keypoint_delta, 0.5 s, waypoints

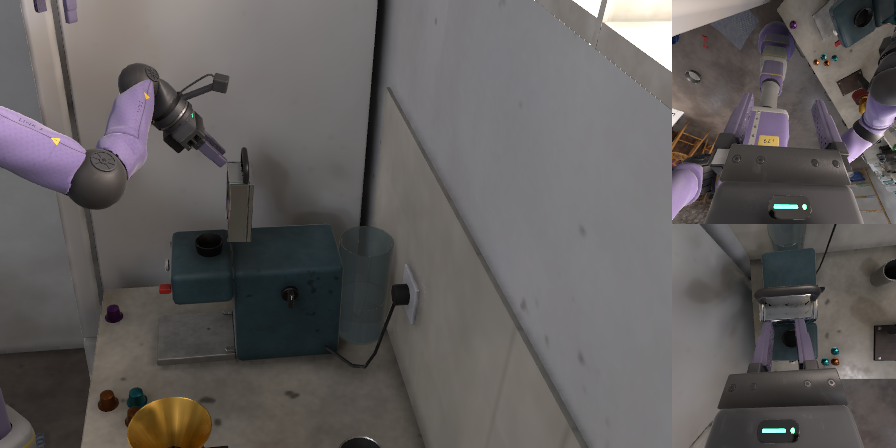R -171 609 1117, 65 75 14, 21 0 -98, 24. L -438 399 1199, 0 100 0, 81 0 -58, 68. Camera 1024, 3 55 83, 100 -5 0

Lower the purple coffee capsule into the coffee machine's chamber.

R422514495444521535484516525 L498500499
